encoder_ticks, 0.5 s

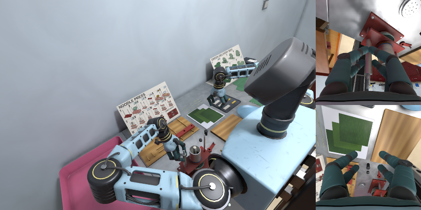R joints 104 68 -106 111 -87 85 30, 443 -298 176, 0 0 -100, -98 -22 0, 46, tips 18 -31 131, 19 31 131, -19 31 131, -19 -31 131. L joints 104 52 -112 121 -62 76 0, 317 133 164, -39 -20 -90, 49 -87 -2, 0, tips 18 7 131, 19 -6 131, -19 -15 131, -19 16 131. Torso joints 692. Base. Camera -33 374 832, 71 -36 -61, -56 -81 -17
3227,2824,843,3313,1063,3014,2384,46,18,-31,131,19,31,131,-19,31,131,-19,-31,131,3232,2645,770,3421,1347,2910,2043,0,18,7,131,19,-6,131,-19,-15,131,-19,16,131,692,0,0,2048

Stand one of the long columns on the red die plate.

3226,2824,843,3312,1063,3014,2384,47,18,-32,130,19,32,131,-19,31,131,-19,-31,131,3223,2644,766,3420,1336,2902,2041,0,18,6,130,19,-3,129,-19,-9,130,-19,10,129,692,0,0,2048
